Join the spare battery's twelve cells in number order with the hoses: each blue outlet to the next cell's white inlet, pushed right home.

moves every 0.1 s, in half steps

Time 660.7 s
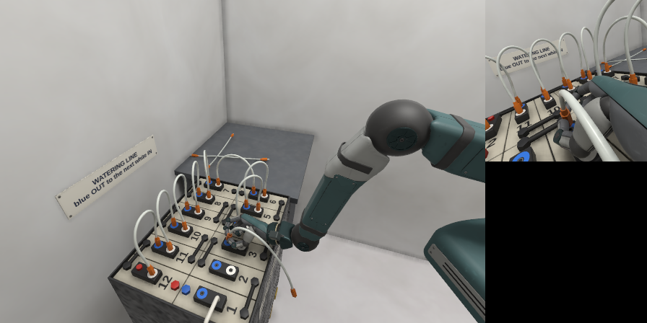C532 R487641367415547476465485592003t517533607i521557607m507546562e568539344

R500508500
R499508502
Rt502512494i501487491
Rt502515492i501485489
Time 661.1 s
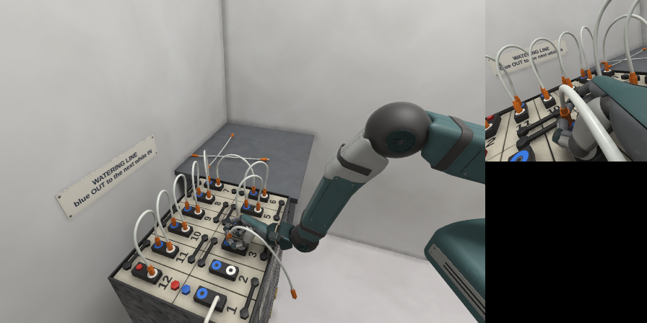C532 R487642368415547476465485592003t519533607i519557607m507546562e568541344

Rt502518490i502483487
Rt501515493i503485490
R501502498499500497500t502519490i504482487
R497502501492502493500t502521488i504480485
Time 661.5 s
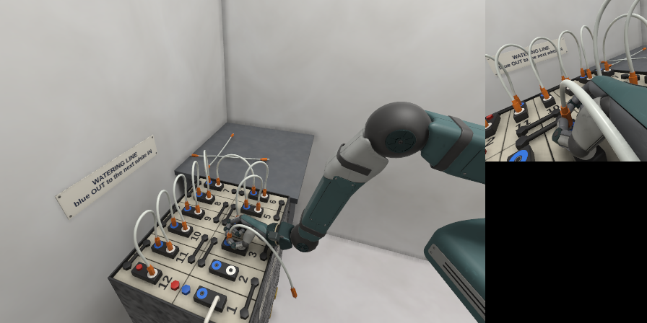C532 R487642368416548475465485592003t519534606i519557607m507546562e568541344

R495504502484504487500t502523486i505478483
R497506501486504488500t503524485i506477481
R498508499
R502512496498500499500
